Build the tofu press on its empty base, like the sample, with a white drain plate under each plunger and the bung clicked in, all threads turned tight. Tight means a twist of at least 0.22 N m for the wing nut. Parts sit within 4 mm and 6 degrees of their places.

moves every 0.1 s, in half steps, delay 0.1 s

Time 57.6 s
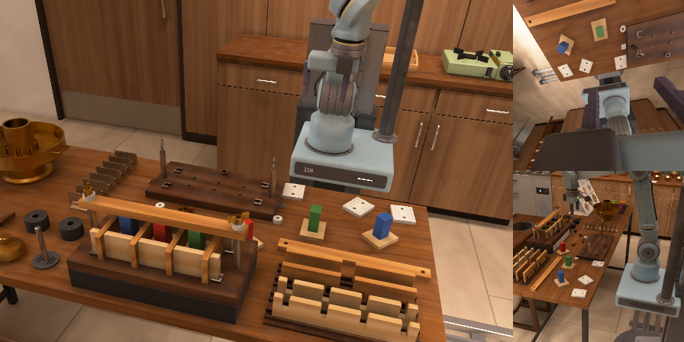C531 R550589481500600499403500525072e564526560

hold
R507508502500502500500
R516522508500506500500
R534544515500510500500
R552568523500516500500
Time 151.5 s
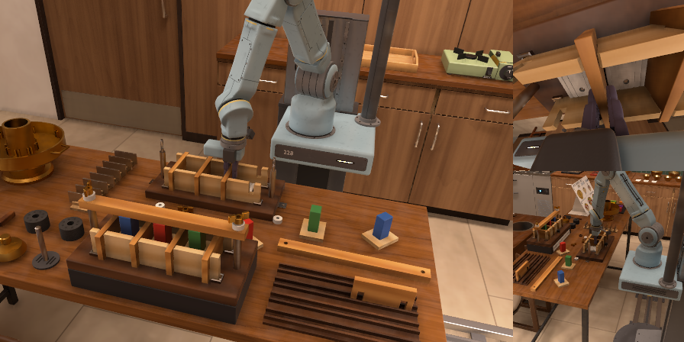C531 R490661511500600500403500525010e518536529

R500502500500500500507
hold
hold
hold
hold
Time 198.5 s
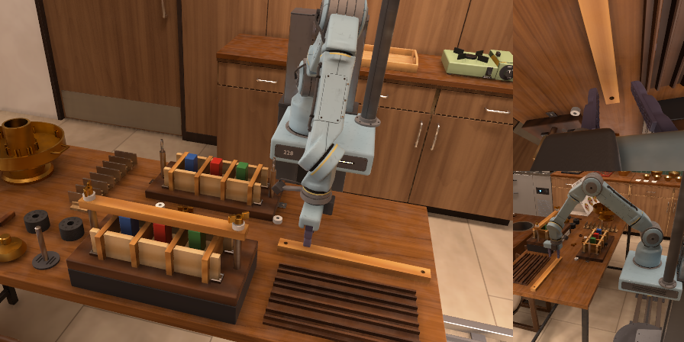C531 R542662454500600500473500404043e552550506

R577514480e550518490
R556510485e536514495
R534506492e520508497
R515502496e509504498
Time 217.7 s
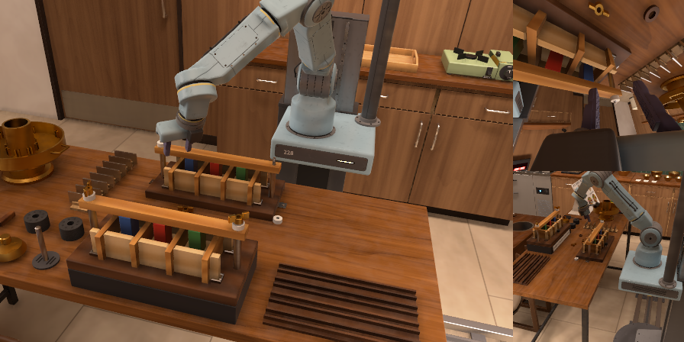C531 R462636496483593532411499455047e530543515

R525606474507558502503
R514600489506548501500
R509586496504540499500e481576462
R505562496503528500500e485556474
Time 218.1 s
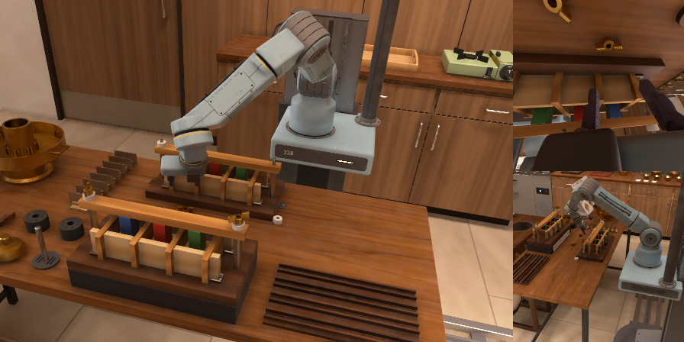C531 R467657491498591541400500495053e528562501

R503538498501516502500e490530487
R502516499e494512495
R500504500e499504498
hold
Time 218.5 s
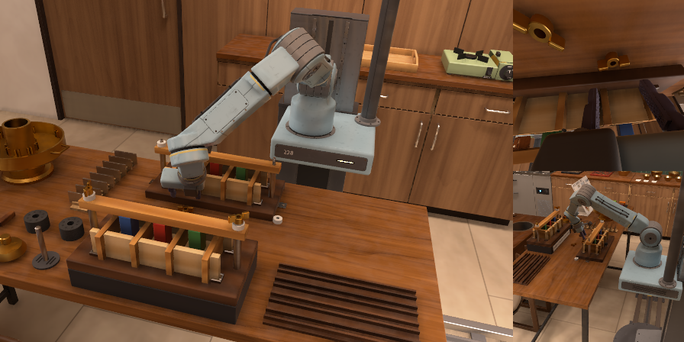C531 R467664490502591542400499506053e526571497

hold
hold
hold
R498508484500502500500
R496518471
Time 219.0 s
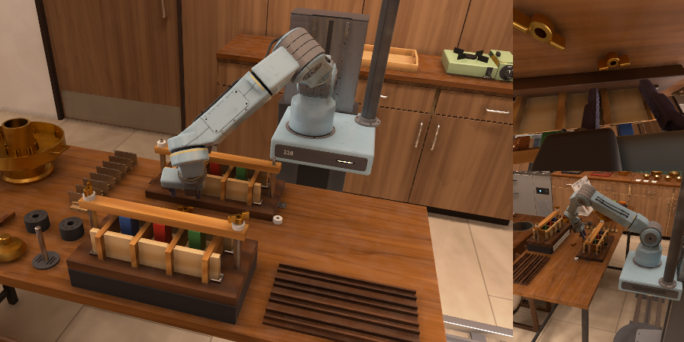C531 R467664490502591542400499506053e526571497

R495534474499502498500
R496542488499502498500
R496538501500502500500
R496528505
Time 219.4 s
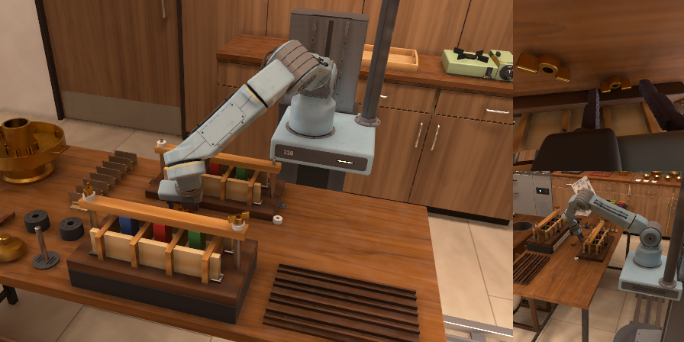C531 R466671485503591542400500508053e523577495

R498514507
hold
hold
R500500500500500500477
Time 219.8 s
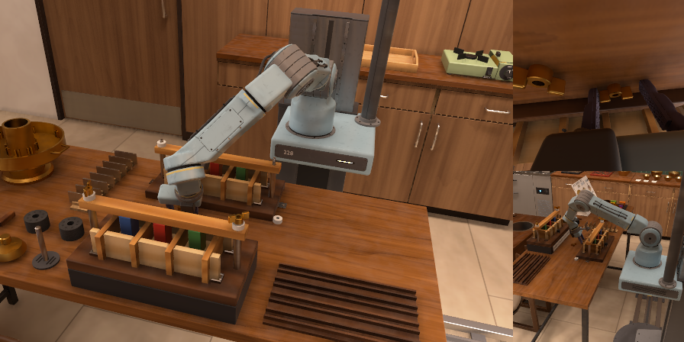C531 R466674486503591541400499508053e522579495

hold
hold
hold
hold
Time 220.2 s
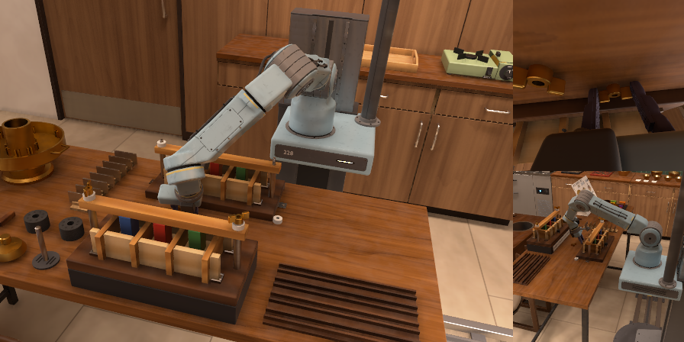C531 R466674486503591541400500508041e522579495

hold
hold
hold
R500484500
R498464501
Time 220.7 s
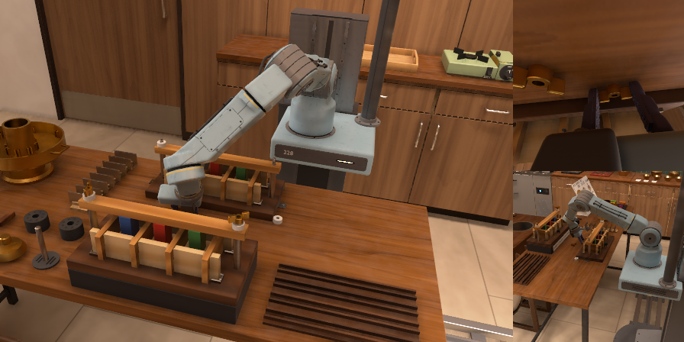C531 R466674486503591542400500508040e522579495

R494434509500496500500e512458513
R489410516500492500500
R487392520500488500500
R484388525500488500500
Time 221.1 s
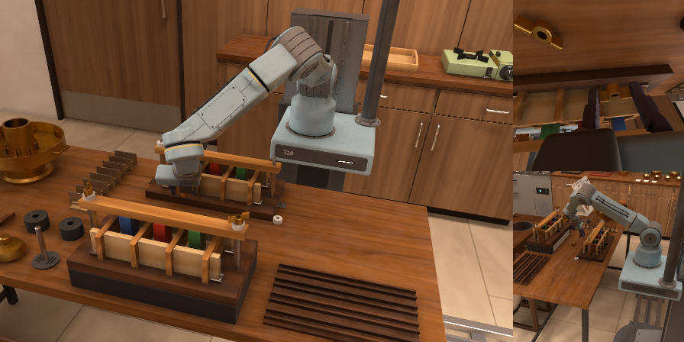C531 R464658489501591541400499504040e525570498

R481386532502488499500
R479394538502488499500e508436541
R474420545500488500500
R472448546500490500500
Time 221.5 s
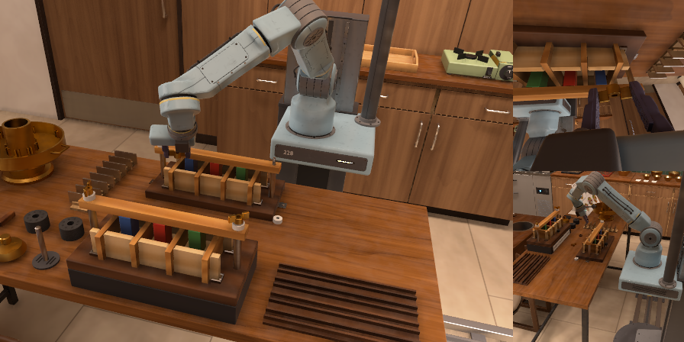C531 R460634496497591541400500495040e526554507

R472474543503492500500
R477492540503494500500
R473502548500494500500
R466504561498494501500
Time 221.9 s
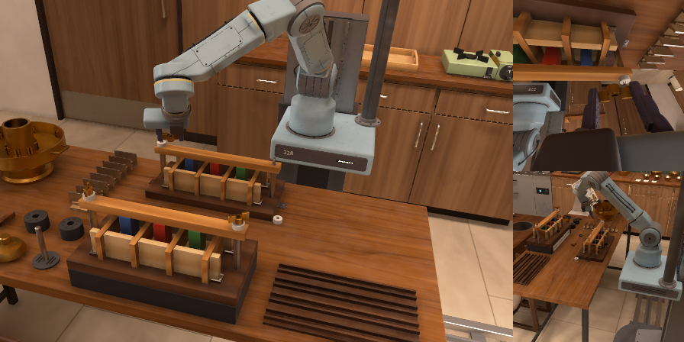C531 R455630506495591542401500488040e525548513

R468508554500494500500
R477508540500494500500
R479512536500494500500
R480516537500496500500
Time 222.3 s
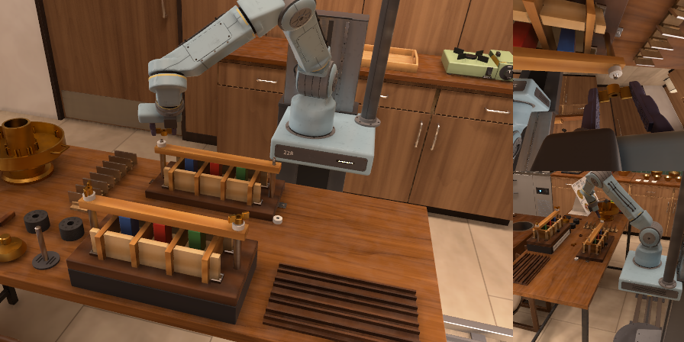C531 R449631516493591541401500484040e520546516

R486520525
R493520510
hold
R500504500
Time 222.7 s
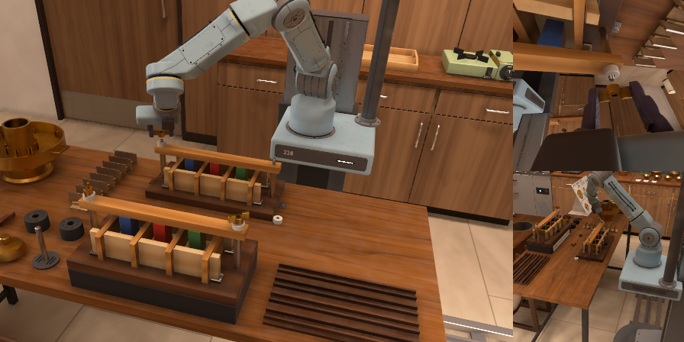C531 R446635521493591541401500483040e517547517

hold
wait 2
R500502500500498500500
R501504502
R501508502
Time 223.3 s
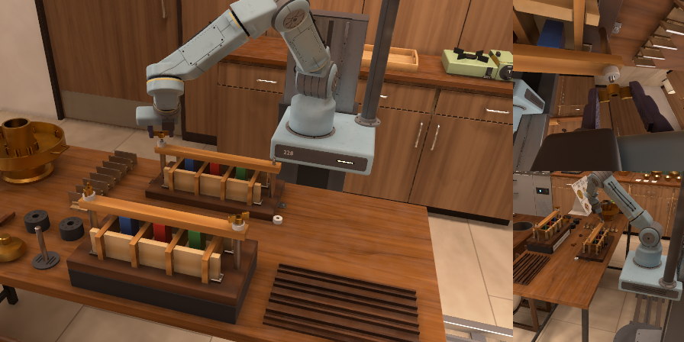C531 R446636521492591541402500482040e517547517

R500510500e503508490
R500510500
R500508500
R501506502
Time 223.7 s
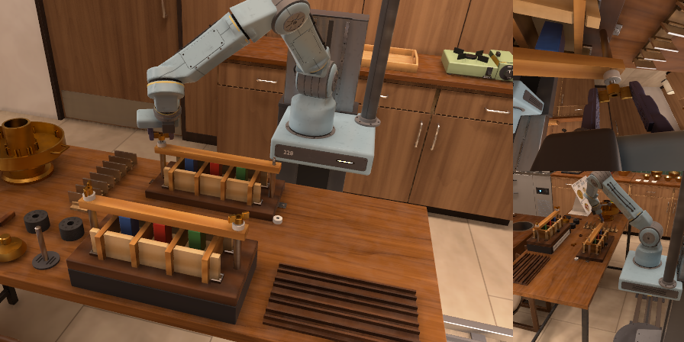C531 R446638521492591541402500482041e517548516

R500500500
hold
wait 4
R502498493501546502500
R501498484501592502500
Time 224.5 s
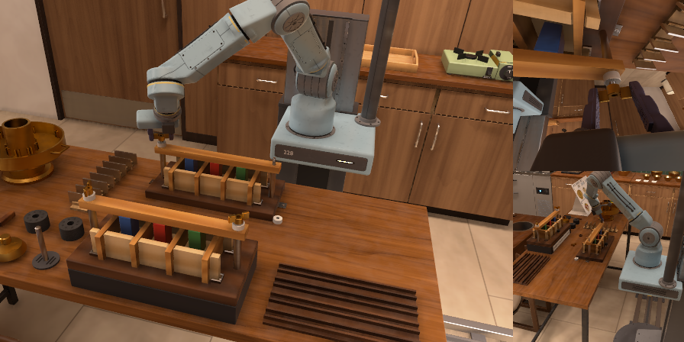C531 R446638521492591541402500482040e517548516

R498498481501610502500
R495498484501604502500e452550489
R496498488501568502500
R499498496501524502500
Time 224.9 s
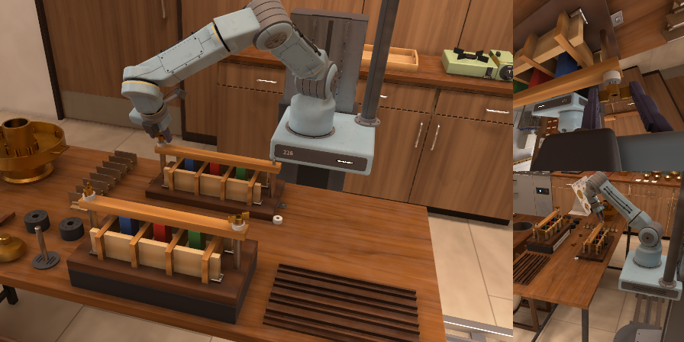C531 R445638518522591536415500552040e507559513

hold
hold
R500500500500500500500
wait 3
R502500499500500500510
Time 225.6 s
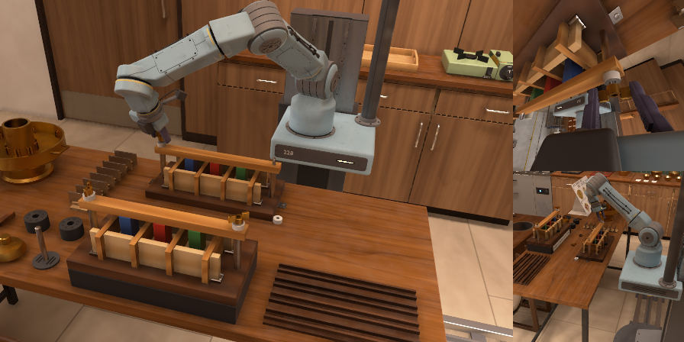C531 R445638517526591533421501561040e505560513

R502500499500500500509
hold
hold
R498500497
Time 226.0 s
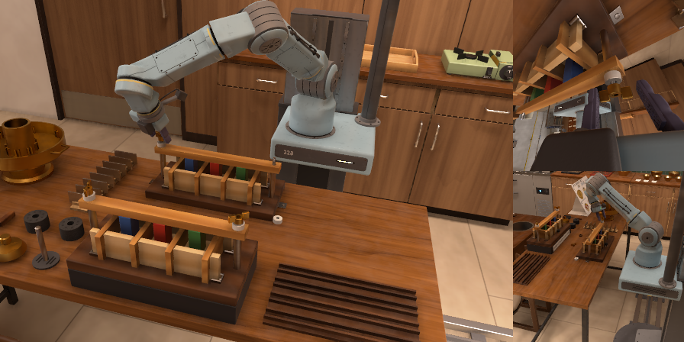C531 R445638517526591533421501561050e506560512

R494498485501500502500
R481500482500502503500
R456502491496508505500
R440504513493512508493
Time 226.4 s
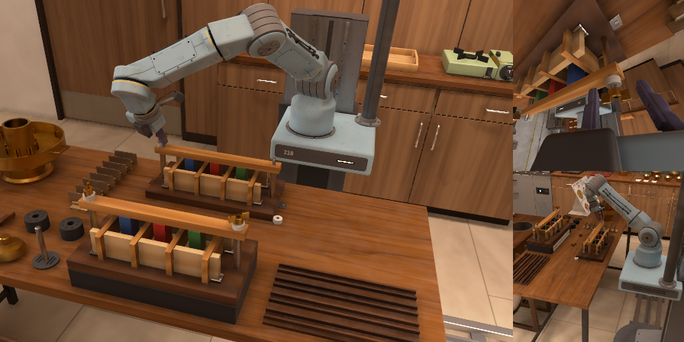C531 R442638514525591532421499562050e504561512

R451504534490512507500
R479500548490512507500
R506498555492514509500e512468513
R530500547492512509500e532462506
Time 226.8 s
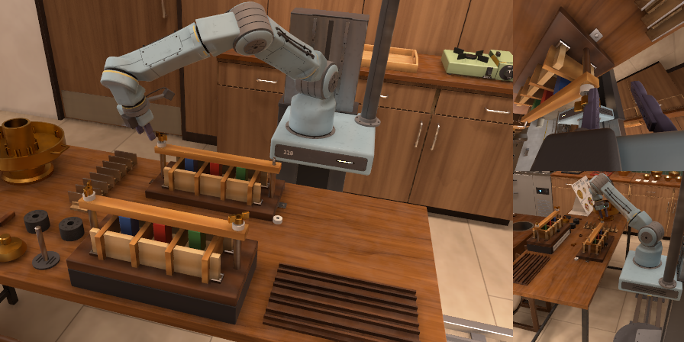C531 R434638522523594524428499569043e498562517

R550500527492512509500e546458501
R554498502492512509500e549464496
R546498471493512508500
R525500454493512508500
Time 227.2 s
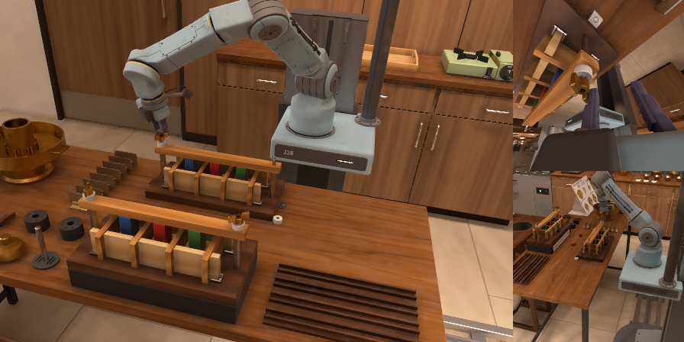C531 R444638526518597516435500576043e506554517

R498500447493512508500
R473500450493512508500
R453502470493510508500
R446502495494512509500
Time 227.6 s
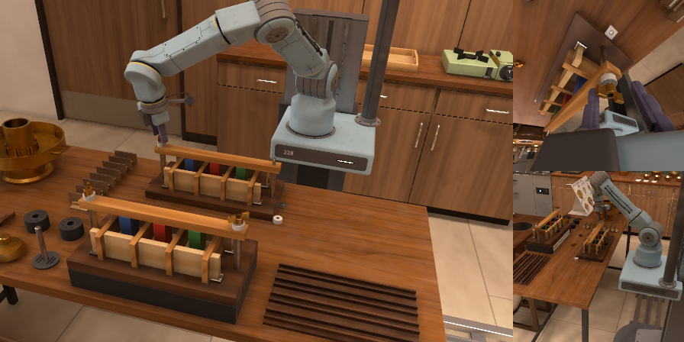C531 R442638516514599510442500582043e509554515

R454500525493512510500
R474500545493512510500e490494513
R499500556493512510500e508480511
R524500549496512511500
